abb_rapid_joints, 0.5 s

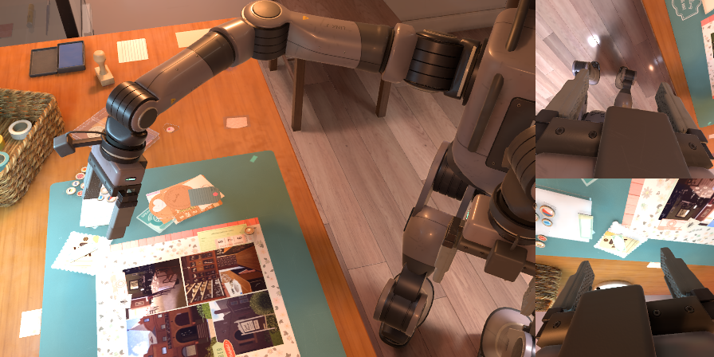R joints 117 76 -120 65 -92 65 18, 484 -671 844, 37 -23 -90, 49 87 -2, 94. L joints 110 -16 -79 42 -81 108 -118, 458 -83 986, 0 0 -100, 0 -100 0, 94. Torso joints 224. Camera 889 -169 1547, -62 -29 -73, -43 90 0
T_ROB_R: MoveAbsJ [116.7,76.5,-119.9,64.6,-91.6,64.8,17.9], vmax, fine, tool0;
T_ROB_R: g_MoveTo 93.6;
T_ROB_L: MoveAbsJ [110.1,-16.2,-78.9,42.2,-80.5,107.6,-118.1], vmax, fine, tool0;
T_ROB_L: g_MoveTo 94.0;
Set_torso [223.8];

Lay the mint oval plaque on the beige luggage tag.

Stop;
